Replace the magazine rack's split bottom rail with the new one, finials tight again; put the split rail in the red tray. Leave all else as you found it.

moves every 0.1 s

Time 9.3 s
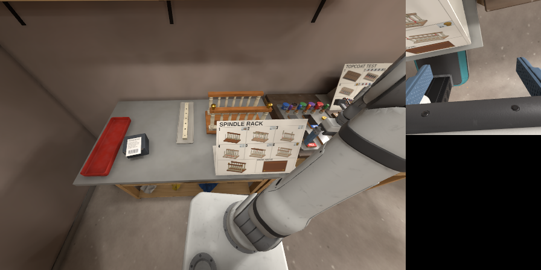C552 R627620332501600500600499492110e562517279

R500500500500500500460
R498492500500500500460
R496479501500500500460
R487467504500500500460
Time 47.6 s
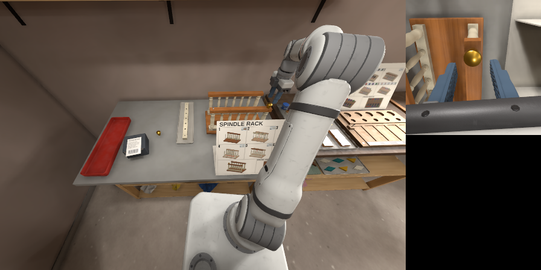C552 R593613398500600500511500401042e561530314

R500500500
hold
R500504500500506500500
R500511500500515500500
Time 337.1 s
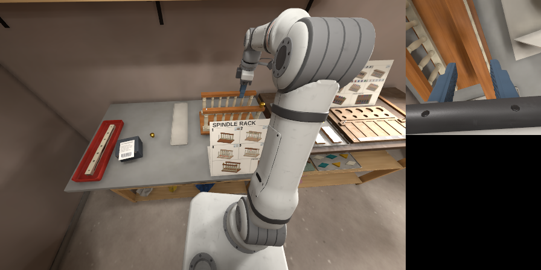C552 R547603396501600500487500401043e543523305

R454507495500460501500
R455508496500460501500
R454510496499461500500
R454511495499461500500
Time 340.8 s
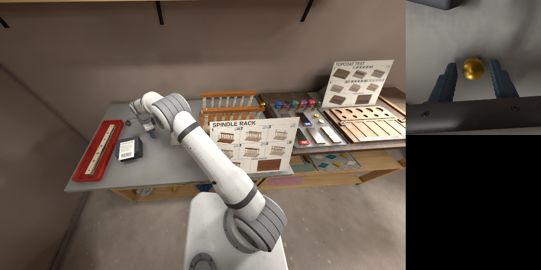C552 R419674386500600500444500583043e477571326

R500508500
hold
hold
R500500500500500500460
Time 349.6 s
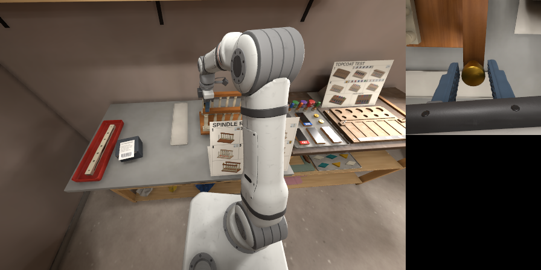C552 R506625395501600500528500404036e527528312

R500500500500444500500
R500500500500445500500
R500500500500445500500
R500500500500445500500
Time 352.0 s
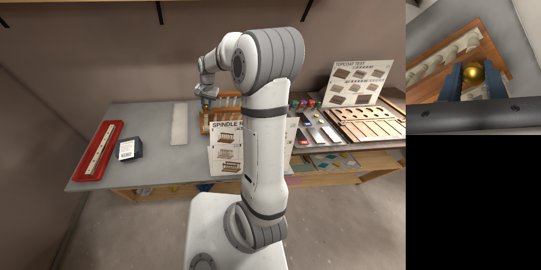C552 R506625395500600501412500548027e527528312

R499500499500556500500
R499500499500556500500
R499500500500555500500
R499500500500555500500
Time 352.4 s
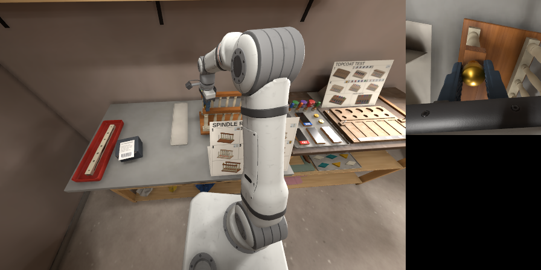C552 R506625395500600500477500597026e527528312

R499500500500556500500
R499500500500556500500
R499500500501556500500
R499500500500556500500
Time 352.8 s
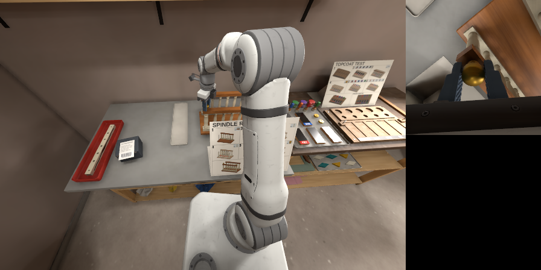C552 R506625395500600500557499582026e527528312

R499500500500555500500
R499500500500555500500
R500500500500556500500
R500500500500556500500
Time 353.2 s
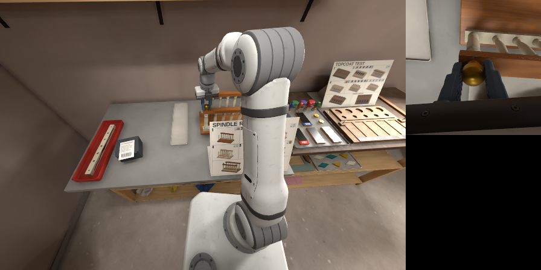C552 R506625395500600500599500512026e527528312

R500500500500555500500
R500500500500555500500
R500500500500556500500
R500500500500556500500
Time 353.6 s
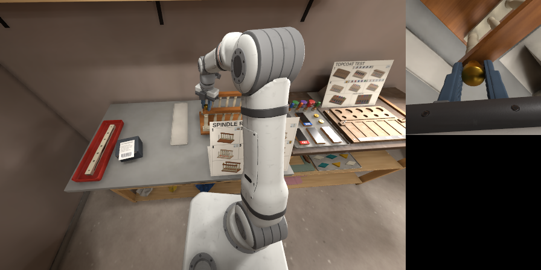C552 R506625395500600500576500435026e527528312

R500500500500555500500
R500500500500555500500
R500500500500556500500
R500500500500556500500
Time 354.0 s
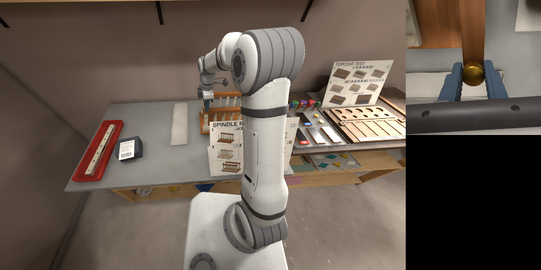C552 R506625395500600500502500400026e527528312

R500500500500555500500
R500500499500555500500
R500500499500556500500
R500500499500552500500
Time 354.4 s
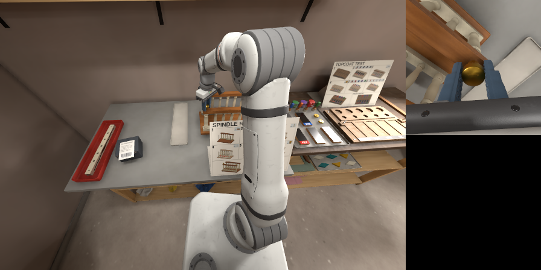C552 R506625395500600501427501431026e527528312

R500500499500532500500
R500500499500512500500
hold
hold
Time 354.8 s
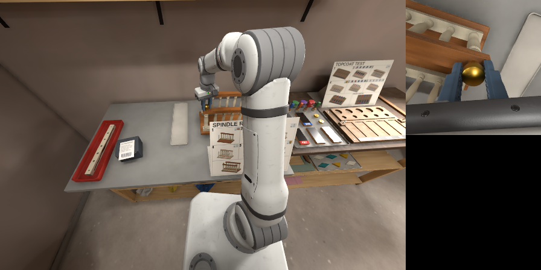C552 R506625395500600501410500455026e527528312

R500500499500478500510
R500500499499456500500
R500500499499448500500
R500500500500447500500
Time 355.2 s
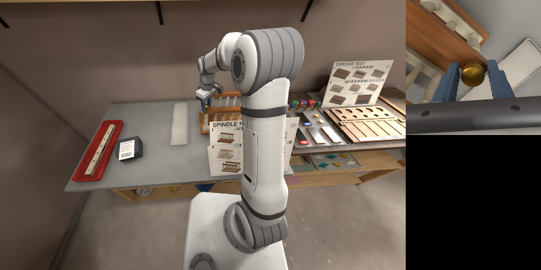C552 R506625395500600500444500417036e527528312

R500500500500448500500
R500499500500448500500
R500500500500448500500
R500500500500448500500
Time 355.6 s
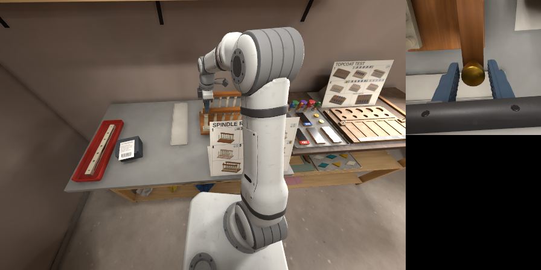C552 R506625395501600500519500402036e527528312

R500500500500448500500
R500499500500449500500
R500499500500449500500
R500500500500448500500
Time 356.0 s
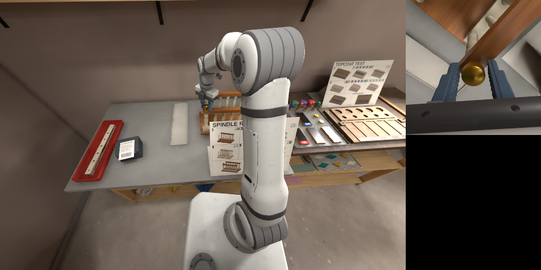C552 R506625395501600501583500444036e527528312

R500500500499448500500
R500500500499448500500
R500500500500448500500
R500500500500448500500
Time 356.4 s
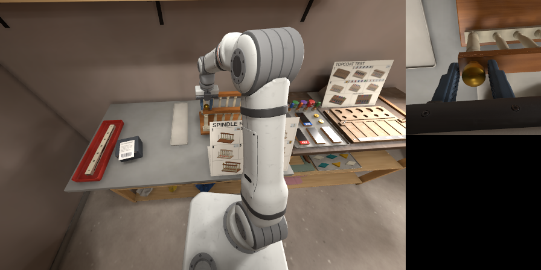C552 R506625395501600500598499519036e527528312

R500499500500448500500
R500500500500449500500
R500500499500449500500
R500500500500448500500
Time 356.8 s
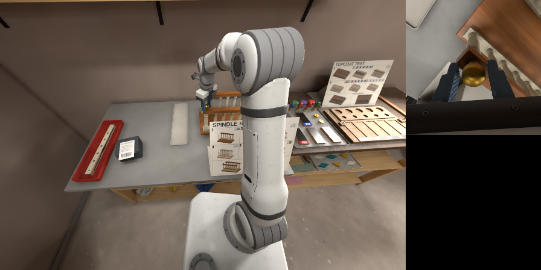C552 R506625395501600501557499582036e527528312

R500500500500448500500
R500500500500448500500
R500499500500448500500
R500499500500448500500
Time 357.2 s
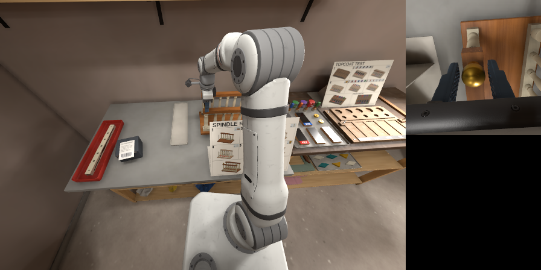C552 R506625395500600501482499598036e527528312

R500500500500448500500
R500500500500449500500
R500500499500449500500
R500500499500448500500
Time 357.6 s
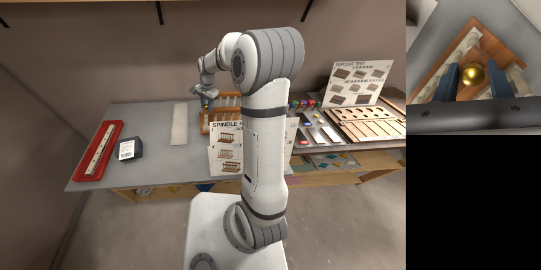C552 R506625395500600500418500558036e527528312

R500500500500448500500
R500499500500455500464
R500500500500491500500
R500500500500531500500
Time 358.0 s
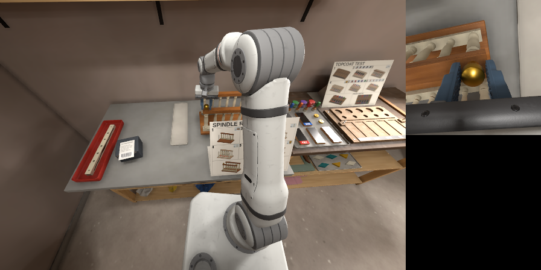C552 R506625395500600500400500510028e527528312

R500500500500549500500
R500500500500552500500
R500500500500552500500
R500500500500552500500
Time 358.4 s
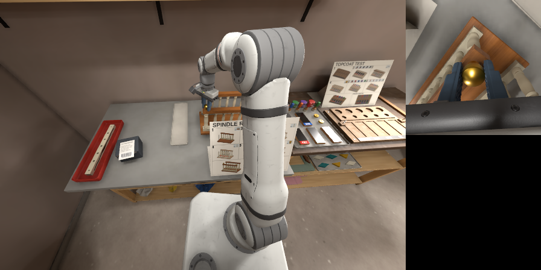C552 R506625395500600500434500575027e527528312

R500500500500552500500
R500500500500552500500
R500500500500552500500
R500500500500552500500
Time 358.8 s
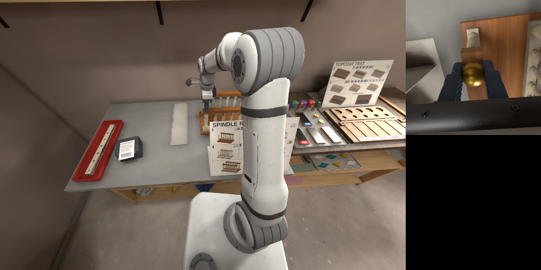C552 R506625395500600500507500600027e527528312

R500500500500552500500
R500500500500552500500
R500500500500551500500
R500500500500551500500
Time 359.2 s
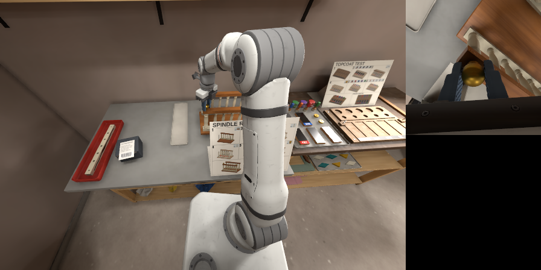C552 R506625395500600500575500566027e527528312

R500500500500552500500
R500500499500552499500
R500500499500552499500
R500500499500552500500
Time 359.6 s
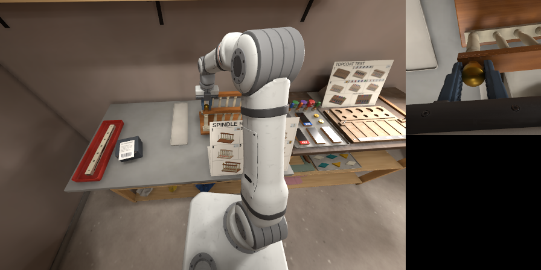C552 R506625395500600500600500494027e527528312

R500500499500552500500
R500500499500552500500
R500500499500552500500
R500500499500552500500
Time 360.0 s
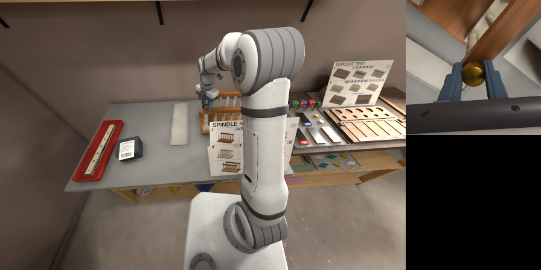C552 R506625395500600501574500432027e527528312

R499500499500552500500
R499500499500552500500
R499500499500551500500
R499500500500551500500
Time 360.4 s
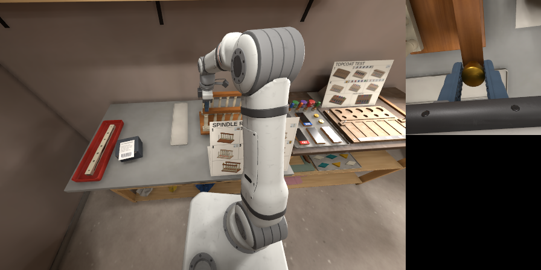C552 R506625395500600501495501400027e527528312

R499500500500552500500
R499500500500552500500
R499500500500552500500
R499500500500548500500
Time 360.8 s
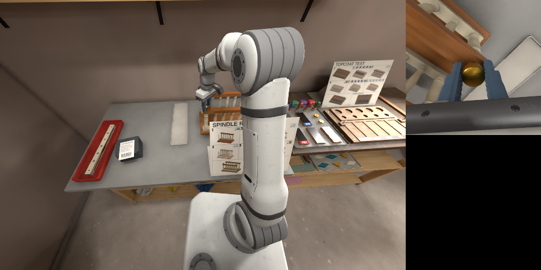C552 R506625395500600501426501433027e527528312

R499500500500530500500
R499500500500511500500
hold
hold
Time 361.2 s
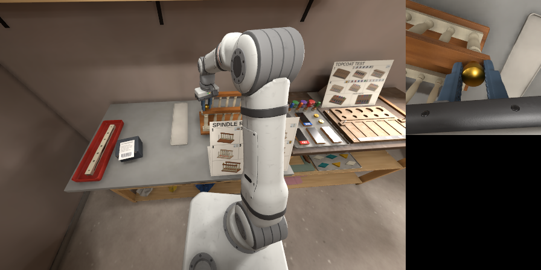C552 R506625395500600500411501455027e527528312

R499500500500478500510
R499500500500456500500
R499500500500448500500
R500500500500447500500
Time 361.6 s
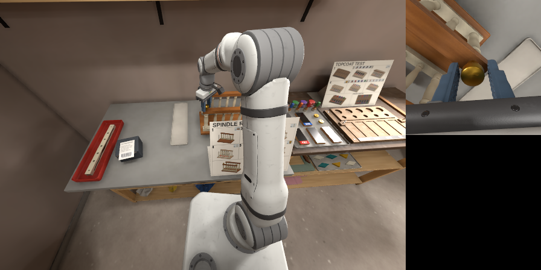C552 R506625395500600501444501417037e527528312

R501499500500448500500
R500499500499448500500
R500500500499448500500
R500501500500448500500
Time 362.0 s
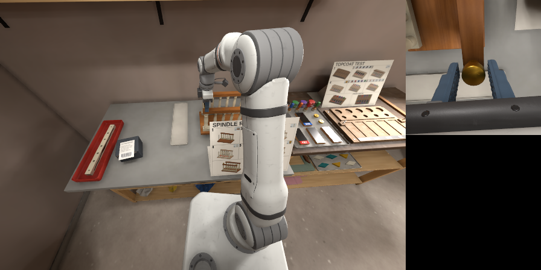C552 R506625395501600500519500402037e527528312

R500500499500448500500
R500499499500448500500
R500499500500449500500
R500500500500449500500
